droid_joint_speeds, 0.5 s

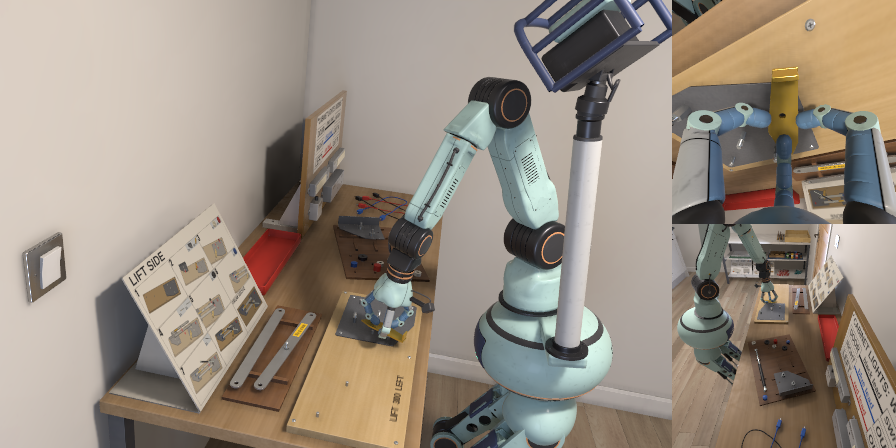R joints -36 16 131 -30 26 27, 307 197 46, 14 -7 -99, 80 60 7, 27, tips 0 -24 133, 19 12 133, -15 9 130. Torso joints 268. Base. Camera 247 1396 784, 15 -91 -38, -98 -20 9

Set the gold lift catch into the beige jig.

[0.00, 0.04, 0.01, -0.05, -0.04, 0.06, 0.92, 0.000, 0.000, 0.000, 0.000, 0.000, 0.000, 0.000, 0.000, 0.000, 0.000, 0.000, 0.000, 0.000]
